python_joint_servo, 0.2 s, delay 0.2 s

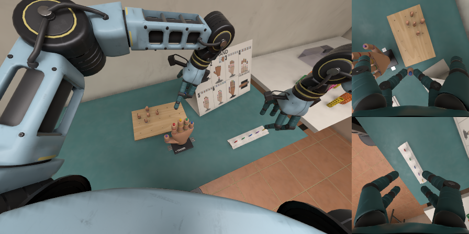R joints 116 79 -107 122 -82 94 -135, 390 -318 201, 0 0 -100, 100 -4 0, 45, tips 19 -31 131, 19 31 131, -19 31 131, -19 -31 131. L joints 113 1 -106 75 -71 101 70, 464 18 235, 0 35 -94, 100 4 2, 112, tips 19 84 122, 19 -84 122, -19 -13 131, -19 14 131. Torso joints 660. Base. Camera 124 6 567, 55 6 -83, 10 -99 0
right.servo_j([2.028, 1.381, -1.876, 2.128, -1.428, 1.647, -2.359])
right.gripper.move(0.045)
right.move_thumb(0.019, -0.031, 0.131)
right.move_index(0.019, 0.031, 0.131)
right.move_middle(-0.019, 0.031, 0.131)
right.move_ring(-0.019, -0.031, 0.131)
left.servo_j([1.979, 0.023, -1.849, 1.304, -1.239, 1.768, 1.228])
left.gripper.move(0.112)
left.move_thumb(0.019, 0.084, 0.122)
left.move_index(0.019, -0.084, 0.122)
left.move_middle(-0.019, -0.013, 0.131)
left.move_ring(-0.019, 0.014, 0.131)
torso.move(0.660)
base.move(0.000, 0.000, 0.000)

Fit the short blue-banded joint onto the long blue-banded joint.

right.servo_j([2.028, 1.379, -1.875, 2.127, -1.428, 1.647, -2.359])
right.move_index(0.019, 0.032, 0.131)
right.move_middle(-0.019, 0.032, 0.131)
left.servo_j([2.108, -0.033, -1.825, 1.449, -0.967, 1.757, 1.658])
left.move_index(0.019, -0.083, 0.122)
left.move_middle(-0.019, 0.000, 0.126)
left.move_ring(-0.019, 0.001, 0.127)
